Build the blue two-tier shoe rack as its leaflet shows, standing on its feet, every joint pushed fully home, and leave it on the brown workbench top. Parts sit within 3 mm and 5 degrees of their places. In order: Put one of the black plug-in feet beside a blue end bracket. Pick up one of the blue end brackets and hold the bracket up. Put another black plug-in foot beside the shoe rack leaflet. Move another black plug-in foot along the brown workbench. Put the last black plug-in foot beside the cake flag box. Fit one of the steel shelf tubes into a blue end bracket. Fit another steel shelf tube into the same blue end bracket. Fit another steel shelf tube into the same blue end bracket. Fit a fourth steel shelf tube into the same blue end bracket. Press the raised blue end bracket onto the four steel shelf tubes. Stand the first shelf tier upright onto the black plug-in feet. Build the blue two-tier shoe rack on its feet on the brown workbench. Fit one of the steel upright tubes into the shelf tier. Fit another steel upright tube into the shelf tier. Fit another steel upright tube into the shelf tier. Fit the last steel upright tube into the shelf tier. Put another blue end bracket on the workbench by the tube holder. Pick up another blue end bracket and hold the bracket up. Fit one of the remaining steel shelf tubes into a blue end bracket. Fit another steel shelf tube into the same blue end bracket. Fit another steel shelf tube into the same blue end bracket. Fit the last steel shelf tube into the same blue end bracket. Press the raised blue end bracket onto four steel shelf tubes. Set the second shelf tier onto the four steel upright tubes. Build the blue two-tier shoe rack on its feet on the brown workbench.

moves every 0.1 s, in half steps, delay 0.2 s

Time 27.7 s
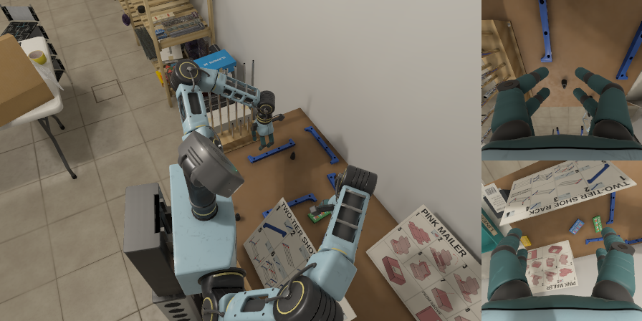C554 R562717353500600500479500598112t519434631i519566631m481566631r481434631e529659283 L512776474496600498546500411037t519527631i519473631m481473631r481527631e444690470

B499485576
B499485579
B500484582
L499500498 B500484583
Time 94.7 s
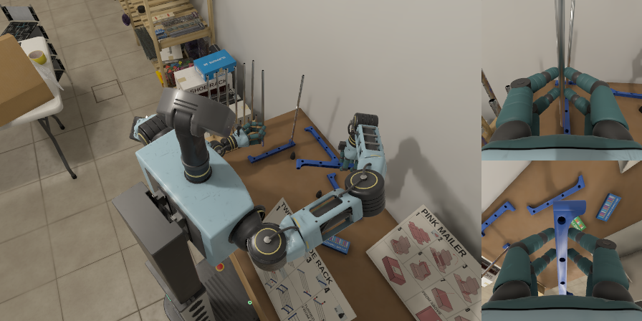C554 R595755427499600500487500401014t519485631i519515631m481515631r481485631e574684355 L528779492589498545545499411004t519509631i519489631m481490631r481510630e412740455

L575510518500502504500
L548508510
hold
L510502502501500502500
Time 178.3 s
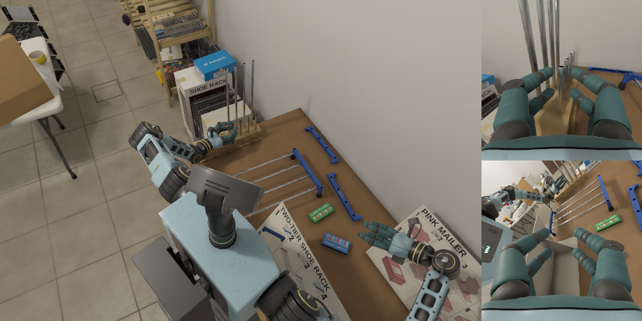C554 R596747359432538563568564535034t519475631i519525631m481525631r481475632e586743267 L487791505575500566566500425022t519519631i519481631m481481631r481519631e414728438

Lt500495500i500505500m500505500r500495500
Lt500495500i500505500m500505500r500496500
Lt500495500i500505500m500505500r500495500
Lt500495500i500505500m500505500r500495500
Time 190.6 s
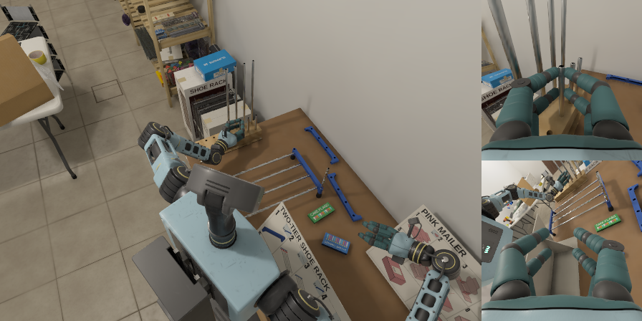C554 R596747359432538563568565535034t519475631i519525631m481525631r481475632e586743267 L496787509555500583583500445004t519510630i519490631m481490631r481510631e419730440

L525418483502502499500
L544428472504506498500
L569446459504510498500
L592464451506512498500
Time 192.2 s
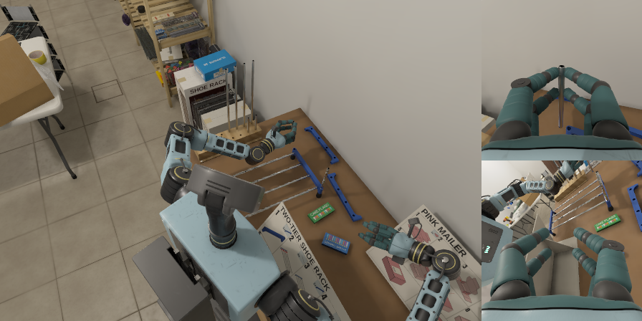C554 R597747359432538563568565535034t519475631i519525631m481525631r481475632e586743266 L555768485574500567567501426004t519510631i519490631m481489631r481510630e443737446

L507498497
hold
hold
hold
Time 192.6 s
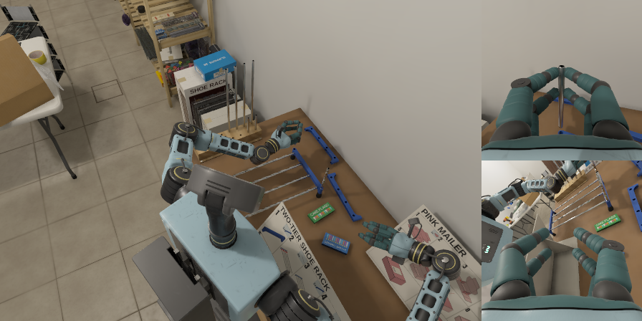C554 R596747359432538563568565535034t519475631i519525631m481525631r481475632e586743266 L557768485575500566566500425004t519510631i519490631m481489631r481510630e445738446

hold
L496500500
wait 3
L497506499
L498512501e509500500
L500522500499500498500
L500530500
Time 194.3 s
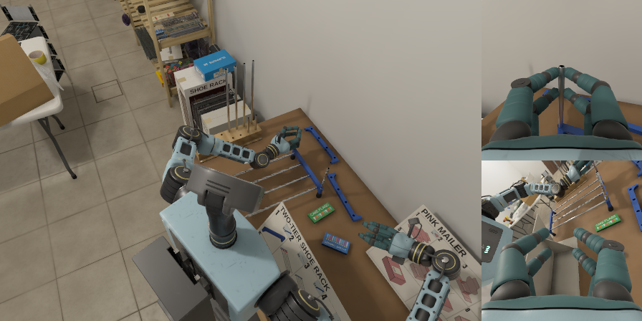C554 R596747359432538563568565535034t519475631i519525631m481525631r481475632e586743266 L557777485575500566566500425004t519510631i519490631m481489631r481510630e448742445

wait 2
Lt500494498i500510496m500510496r500491496
Lt499500500i500499500m500499500r500499500
Lt500502500i500498500m500498500r500502500
Lt500504500i500496500m500496500r500504500
Lt500509500i500492500m500492500r500509500
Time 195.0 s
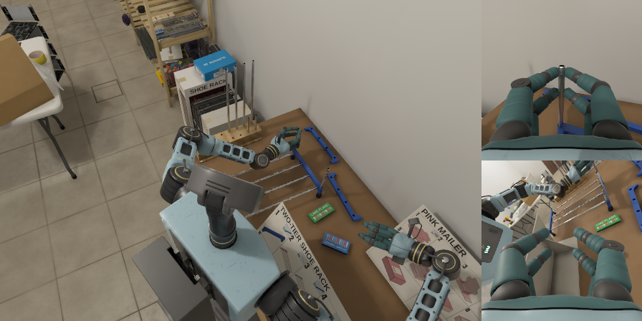C554 R596747359432538563568565535034t519475631i519525631m481525631r481475632e586743266 L557778485575500566566500425007t518511631i519488631m481488631r481511631e448742445

Lt500508500
Li500495500m500495500
hold
L494498496
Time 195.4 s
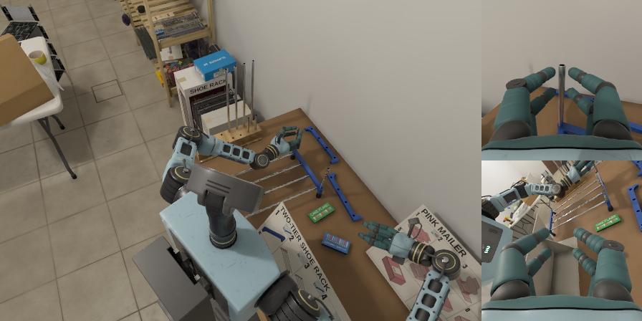C554 R596747359432538563568565535034t519475631i519525631m481525631r481475632e586743266 L557778485575500566566500425022t518519631i519481631m481481631r481518631e448742445

L490498491
L478498484
L461498476
L442500477497498499500
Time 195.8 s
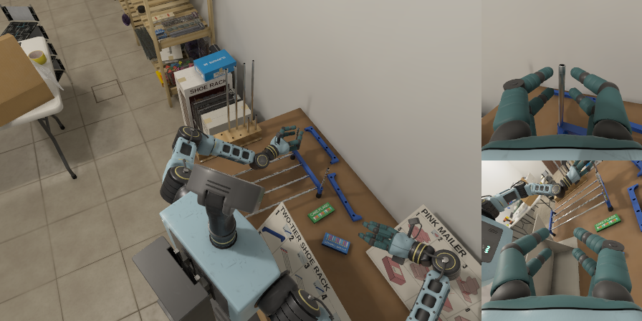C554 R596747359432538563568565535034t519475631i519525631m481525631r481475632e586743266 L556778484575500566566500425024t518520631i519480631m481480631r481520631e447741445

L423502488494494501500
L404506509492488501500
L387512532493482503500e433466496
L375520552494480502500
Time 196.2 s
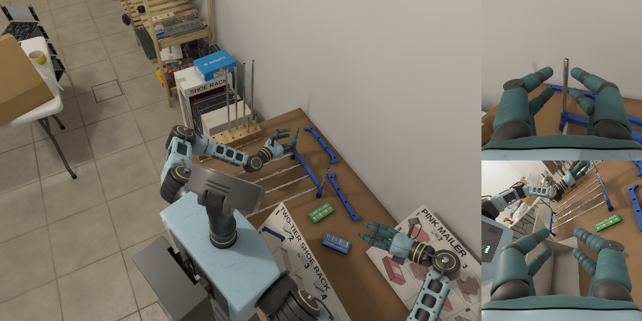C554 R596747359432537563568565535034t519475631i519525631m481525631r481475632e586743266 L547778481574501567567498426024t518520631i519480631m481480631r481520631e438739444

L368526562496478502500
L362534564498478501500
L360540563503478501500
L367544560506480499500
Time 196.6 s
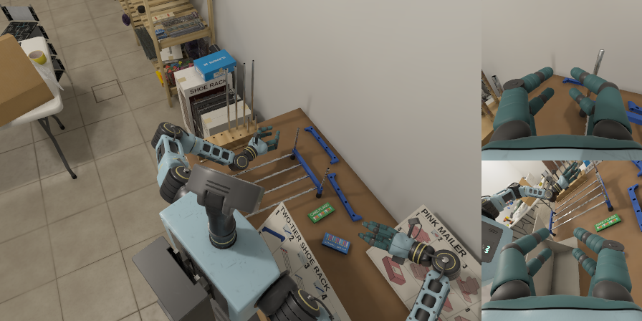C554 R596747359432538563568565535034t519475631i519525631m481525631r481475632e586743266 L527781489566505575575497434024t518520631i519480631m481480631r481520631e427734443

L380544555508484499500
L402538545508488499500
L427530534506492499500
L454520520504494500500
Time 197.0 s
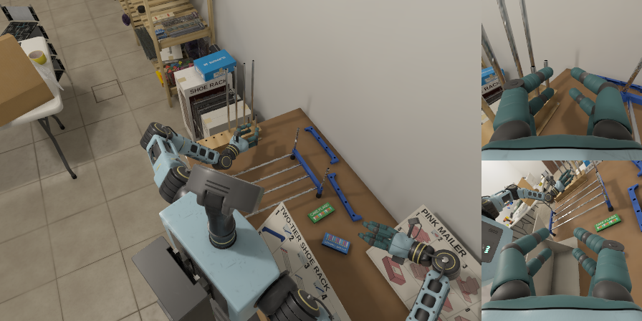C554 R596747359432538563568564535034t519475631i519525631m481525631r481475632e586743267 L505788499558502581581498442024t518520631i519480631m481480631r481520631e421733441

L476510510
hold
hold
hold
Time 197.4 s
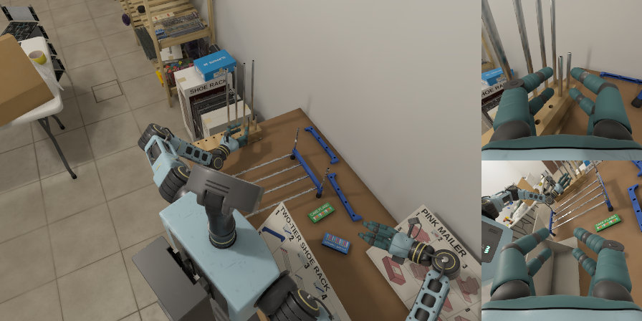C554 R596747359432538563568565535034t519475631i519525631m481525631r481475632e586743267 L498792503556500583583500444024t518520631i519480631m481480631r481520631e421733440

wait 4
L501498497
hold
hold
hold
L504498505
L508498514
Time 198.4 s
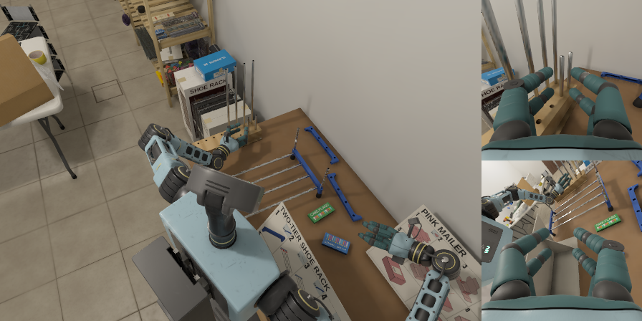C554 R596747359432538563568565535034t519475631i519525631m481525631r481475632e586743267 L498792503556500583583500444024t518520631i519480631m481480631r481520631e421733440

L517496525
L524496535
L528496540503500501500
L528498538
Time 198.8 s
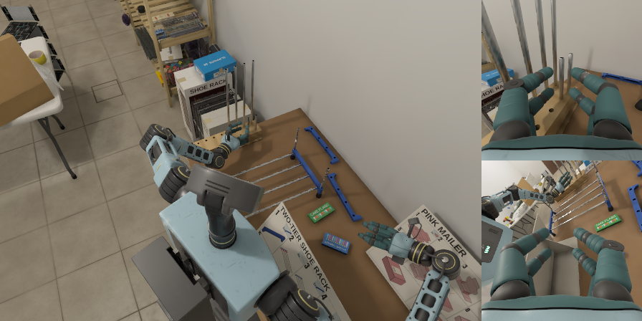C554 R596747359432538563568564535034t519475631i519525631m481525631r481475632e586743267 L501791508556500583583500444024t518520631i519480631m481480631r481520631e423735441

L522498530e528508510
L513498520
L507498512
hold
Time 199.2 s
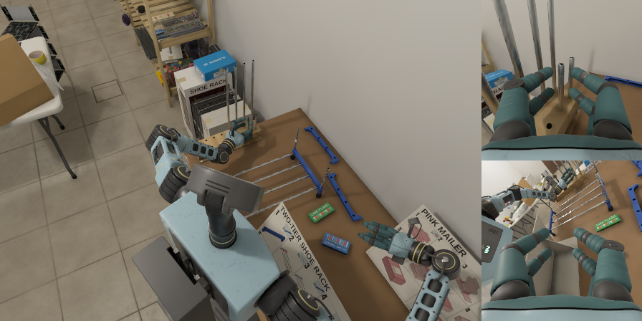C554 R596747359432538563568565535034t519475631i519525631m481525631r481475632e586743267 L505791513556499583583501444024t518520631i519480631m481480631r481520631e427736442

L500498500
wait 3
Lt500495500i500505500m500505500r500495500
hold
L497500499t500495500i500505500m500505500r500495500
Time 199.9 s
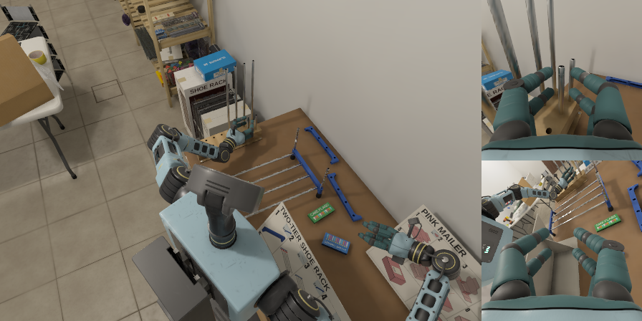C554 R596747359432538563568565535034t519475631i519525631m481525631r481475632e586743266 L505791513556500583583501444022t518519631i519481631m481481631r481519631e427736442

Lt500495500i500505500m500505500r500495500
Lt500495500i500505500m500505500r500495500
Lt500495500i500505500m500505500r500495500
Lt500495500i500505500m500505500r500495500
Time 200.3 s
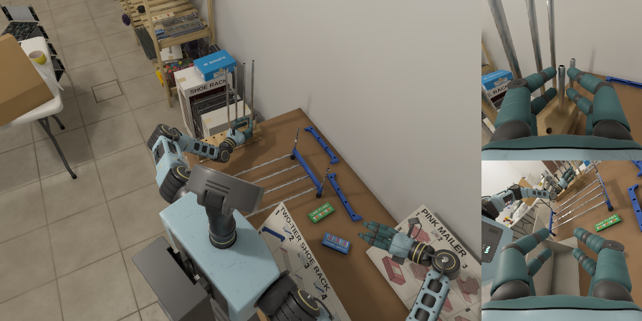C554 R596747359432538563568565535034t519475631i519525631m481525631r481475632e586743267 L505792513556500583583501444009t518513631i519487631m481487631r481513631e427737442

Lt500499499i500502499m500502499r500498499
Lt500495497i500510495m500509496r500491496
Lt500490495i500517491m500516492r500485492
L499496498t500488494i500520490m500519490r500481490
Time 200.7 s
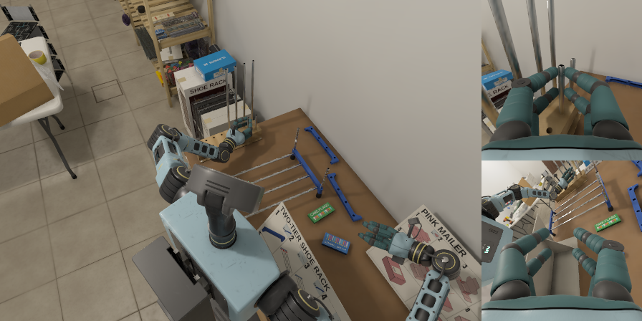C554 R596747359432538563568565535034t519475631i519525631m481525631r481475632e586743267 L505792513556500583583501444006t518511631i519489631m481489631r481511631e427737442

L499488498i500519491
L499474498m500518491r500482491
L499454498t500489495
L498434496500502500500
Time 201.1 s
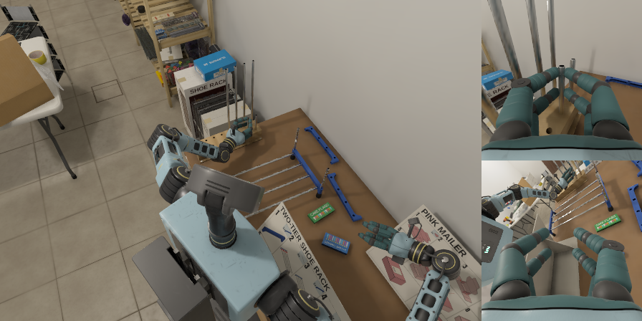C554 R596747359432538563568565535034t519475631i519525631m481525631r481475632e586743267 L505791513556500583583501444004t518510630i519490631m481490631r481510630e427736442

L500416491500506500500
L503406481500512500500
L507412460500522500500
L510424439502532499500
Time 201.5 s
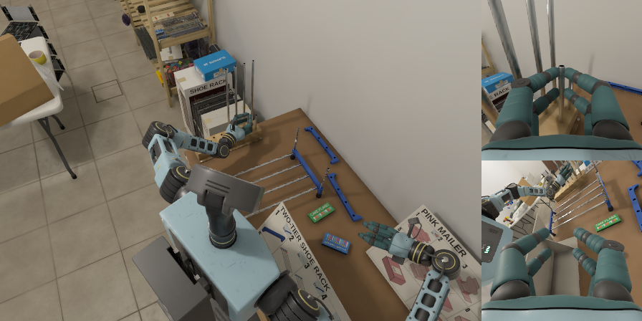C554 R596747359432538563568565535034t519475631i519525631m481525631r481475632e586743267 L505780513557500582582501443004t518510630i519490631m481490631r481510630e421729441

L510444413502544499500
L510462393502552499500
L506478378502558499500
L502490368500560500500
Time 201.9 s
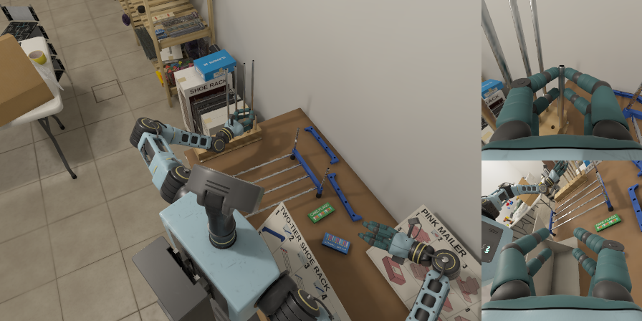C554 R596747359432538563568565535034t519475631i519525631m481525631r481475632e586743267 L507769502570500571571501430004t518510630i519490631m481490631r481510630e412722437

L497496362500562500500
L491500358500562500500
L485502356500562500500
L483504355500562500500
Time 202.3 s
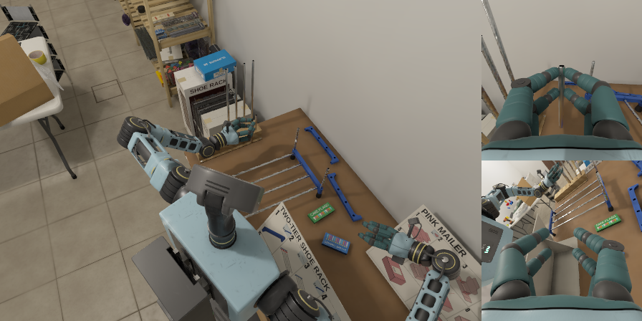C554 R596747359432538563568565535034t519475631i519525631m481525631r481475632e586743267 L508766478591499542542501409004t518510630i519490631m481490631r481510630e405716432

L480504354500564500500
L477504353500564500500
L471504353498564501500
L468506352498564501500
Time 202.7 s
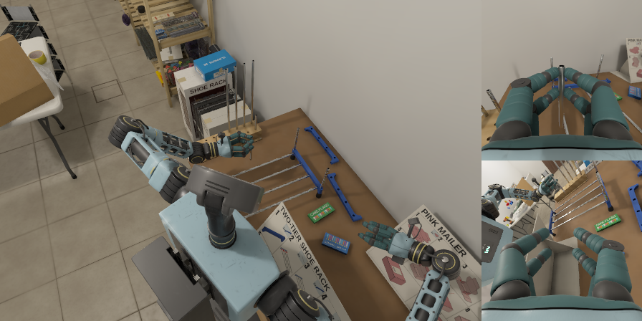C554 R596747359432538563568565535034t519475631i519525631m481525631r481475632e586743267 L505767455600499510510501400004t518510630i519490631m481490631r481510630e402711429

L465504354498564501500e495488493
L463504355500564500500
L460502358500562500500
L455504362501562502500
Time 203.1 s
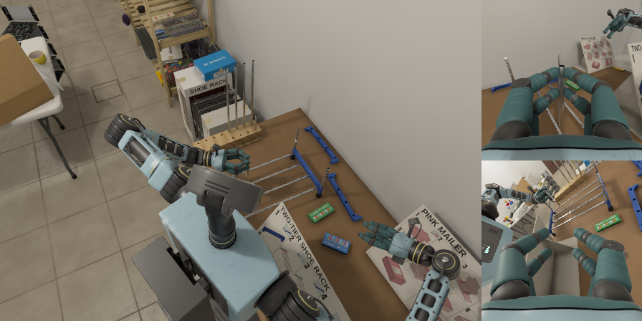C554 R596747359432538563568565535034t519475631i519525631m481525631r481475632e586743267 L500767431597499476476501403004t518510630i519490631m481490631r481510630e401708428

L452502366501564502500
L449502374499562503500
L451502386498558501500
L454502404498552501500
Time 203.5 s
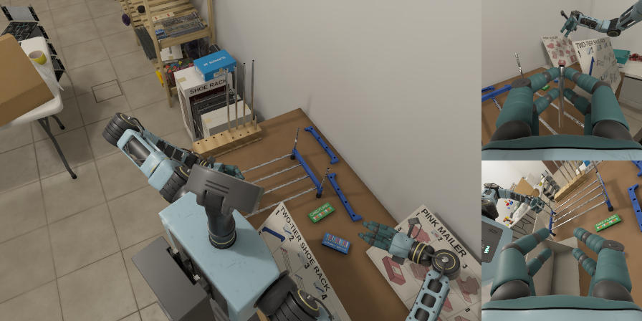C554 R596747359432538563568565535034t519475631i519525631m481525631r481475632e586743267 L494767411586500449449501414004t518510630i519490631m481490631r481510630e402706428

L464502428500542500500
L472502451501530502500
hold
L489500485500510500500
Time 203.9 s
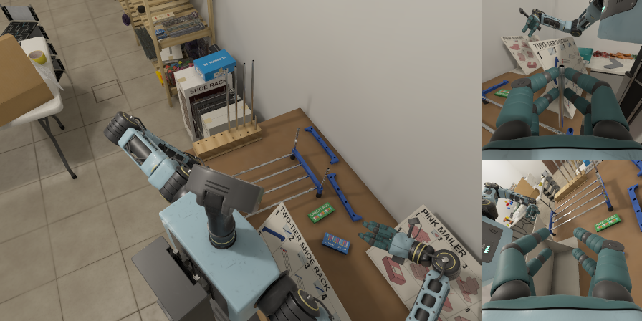C554 R596747359432538563568565535034t519475631i519525631m481525631r481475632e586743267 L487767396570500429429500430004t518510630i519490631m481490631r481510630e403707429

L495500493
hold
L499500498
hold
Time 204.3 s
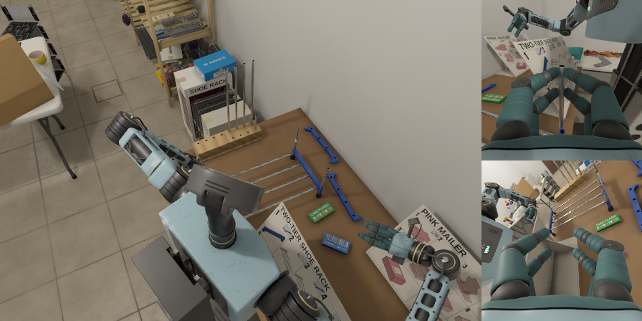C554 R596747359432538563568565535034t519475631i519525631m481525631r481475632e586743267 L486768394566500425425500434004t518510630i519490631m481490631r481510630e403707429

L499502498
L500508496
L500518496
L502528495
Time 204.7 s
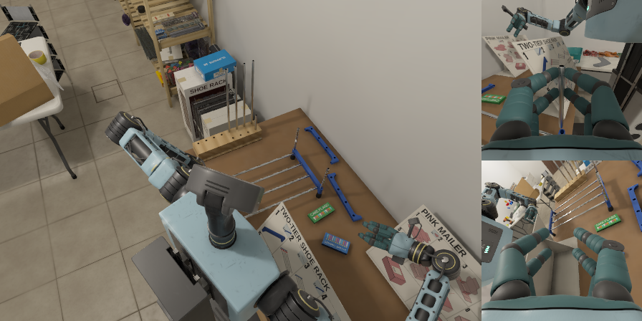C554 R596747359432538563568565535034t519475631i519525631m481525631r481475632e586743267 L486768393566500424424500434004t518510630i519490631m481490631r481510630e403708430

L502534495t500490496m500519490
L501538493498500501500
L499534494
L500528496
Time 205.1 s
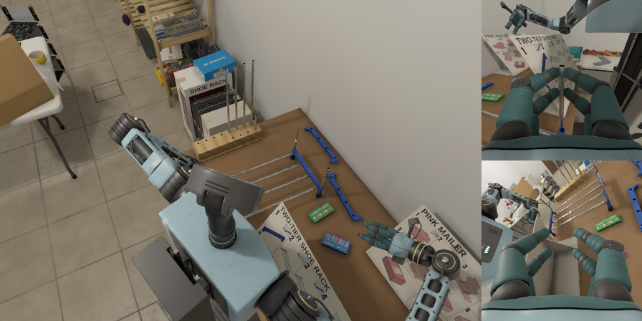C554 R596747359432538563568565535034t519475631i519525631m481525631r481475632e586743267 L486773393566500424424500434004t518510630i519490631m481490631r481510630e405712432

L499520498
L499514498
hold
hold
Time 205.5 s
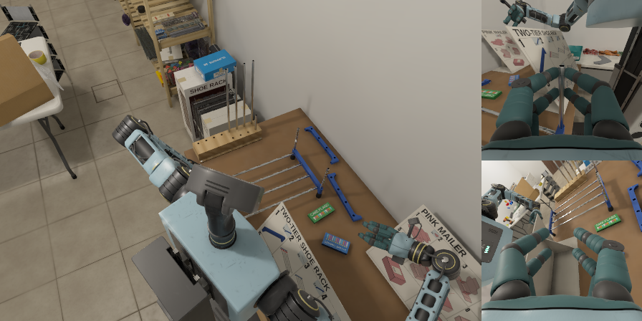C554 R596747359432538563568564535034t519475631i519525631m481525631r481475632e586743267 L486777392565499424424499435004t518510630i519490631m481490630r481510630e406715433

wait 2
Lt500495498i500510496m500510496r500491496
Lt499500500i500499500m500499500r500499500
Lt500502500i500498500m500498500r500502500
Lt500504500i500496500m500496500r500504500
Lt500508500i500492500m500493500r500508500
L499500498t500508500m500493500r500508500
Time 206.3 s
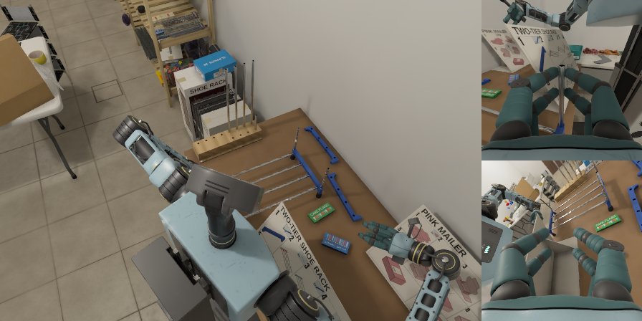C554 R596747359432538563568564535034t519475631i519525631m481525631r481475632e586743267 L486777392566500424424499434008t518512631i519488631m481487631r481512631e406716433

Lt500505500
hold
L494500502r500501500
L489500509
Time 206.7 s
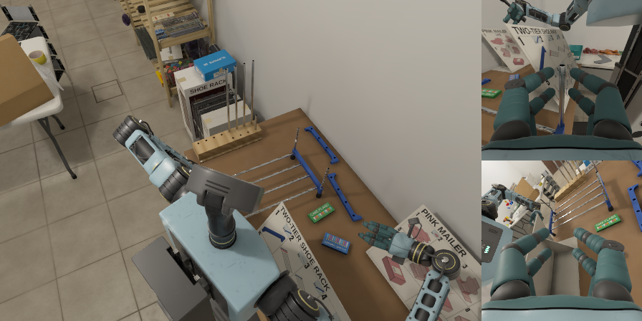C554 R596747359432538563568565535034t519475631i519525631m481525631r481475632e586743267 L486778392566500424424499434023t518520631i519480631m481481631r481520631e406716433

L482498523500498500500
L473496538502496499500
L473492558501488497500
L481488576501476493500
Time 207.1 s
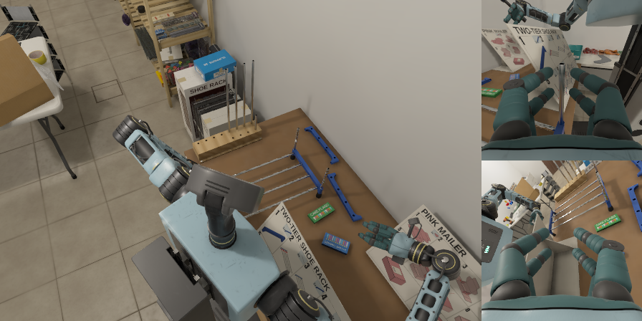C554 R596747359432538563568565535034t519475631i519525631m481525631r481475632e586743267 L485778395566500425425499434024t518520631i519480631m481480631r481520631e405714433

L498482595500462489500
L519478609503448486500
L538476623504436483500
L551478633505428482500e493506494
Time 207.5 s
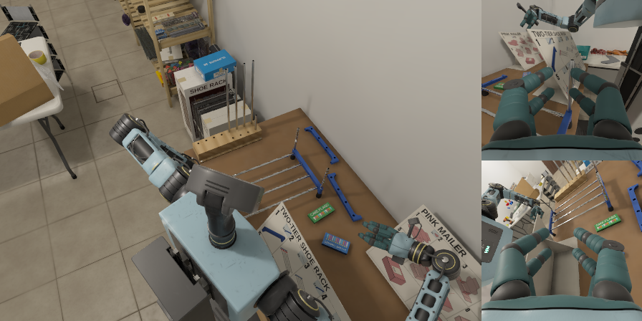C554 R596747359432538563568565535034t519475631i519525631m481525631r481475632e586743267 L483775408576497435435502424024t518520631i519480631m481480631r481520631e404711431

L556482639504424485500
L555486646505422487500
L550494650506420489500
L543500654505420491500
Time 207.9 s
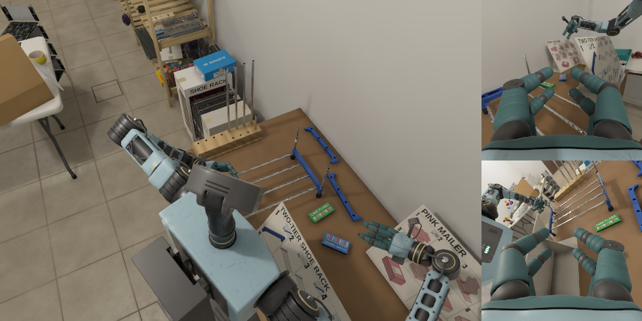C554 R596747359432538563568565535034t519475631i519525631m481525631r481475632e586743267 L492772433596490472473510404024t518520631i519480631m481480631r481520631e404712431

L537510656502420495500
L533518656501418497500
L528528656497418499500
L524538655493418503500
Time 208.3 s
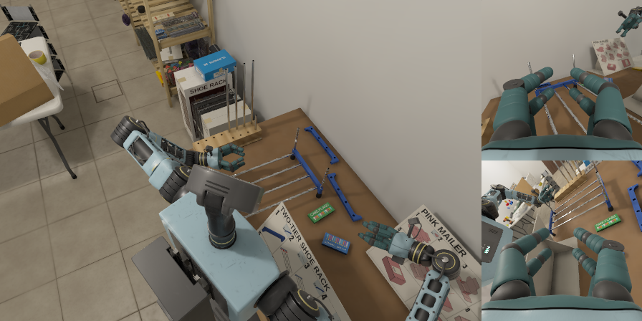C554 R596747359432538563568564535034t519475631i519525631m481525631r481475632e586743267 L499772460598486515517513402024t518520631i519480631m481480631r481520631e406717433

L522550652488420503500
L523560647483422505500
L525566637478426505500
L525566622476434504500e572566525
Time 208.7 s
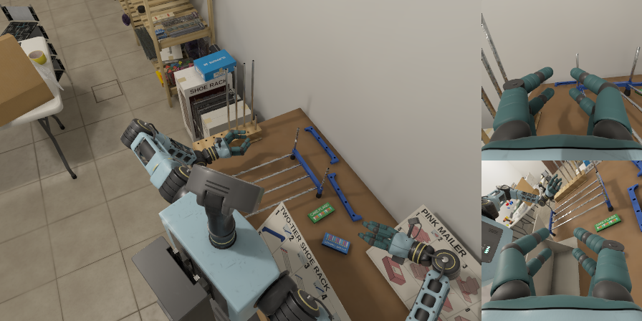C554 R596747359432538563568564535034t519475631i519525631m481525631r481475632e586743267 L503779486583488555556509418024t518520631i519480631m481480631r481520631e413726437

L523560597477446503500e571554522
L520546570481460502500
L515532544487474501500
L509518520492484501500
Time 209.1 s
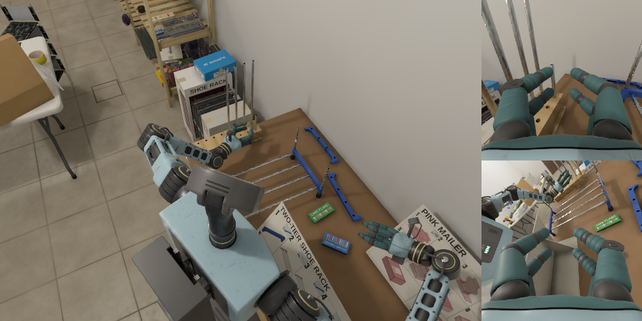C554 R596747359432538563568564535034t519475631i519525631m481525631r481475632e586743266 L506789505561497579579502439024t518520631i519480631m481480631r481520631e423735441

hold
hold
L500498500
hold
